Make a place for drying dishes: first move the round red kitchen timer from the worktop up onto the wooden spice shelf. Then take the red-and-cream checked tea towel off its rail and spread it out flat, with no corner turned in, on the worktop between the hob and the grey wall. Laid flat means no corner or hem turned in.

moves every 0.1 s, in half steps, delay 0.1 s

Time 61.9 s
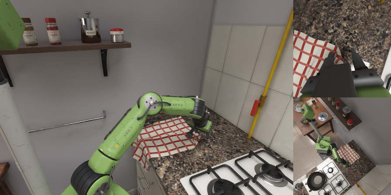C526 R577635423534584542578499437056e502568381

R500498500
hold
hold
hold
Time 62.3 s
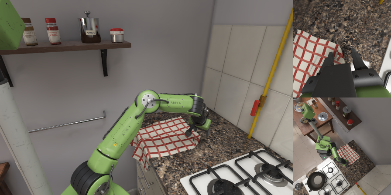C526 R576635423534584542578499437056e502568381

hold
R496496499
hold
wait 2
R484518519499494497460
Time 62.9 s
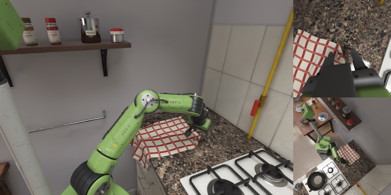C526 R576635423534584542578499437056e501568381

R467538539497490497460
R464544542497490497460
R470540533497492497500
R481536520499494497467
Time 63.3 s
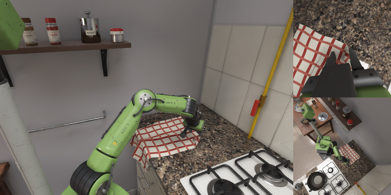C526 R570644431533584542582496443029e497570388

R490530509499496497500
R495522502
R498512499
R498508499
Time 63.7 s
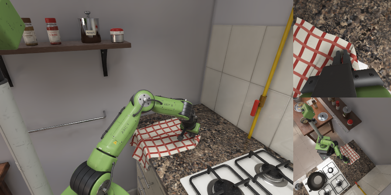C526 R568649433534584542583495445011e497573390

R501506498502500501517
R505504493501500503500
R513504488502500505534
R517504485
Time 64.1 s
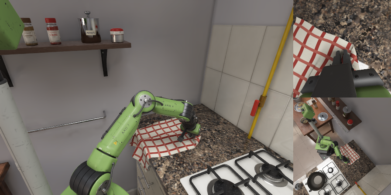C526 R570649432532584544583497445018e499573389

R516504487501500503540
R513504490501500503529
R515504489501500503531
R515504489
